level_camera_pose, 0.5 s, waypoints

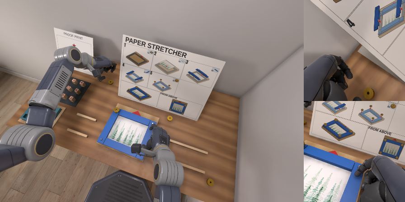R 6 623 153, -40 90 15, 35 0 94, 44, tips 17 7 123, 15 89 124, 6 43 74, -10 40 66, -22 39 59. L -200 604 462, 0 100 0, -63 0 -78, 24, tips 16 -20 106, 16 -74 108, 7 -44 74, -10 -40 66, -21 -39 59. Base. Camera 1470, 3 88 47, 100 -4 0
R501656288460590515535500594044t500500500i500500500m500500500r500500500l500500500 L450651366500600500437500422024t500500500i500500500m500500500r500500500l500500500 B500500500

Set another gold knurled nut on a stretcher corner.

R501658287460591513535502594029t497503500i499497500 L450655366500600500438500422024
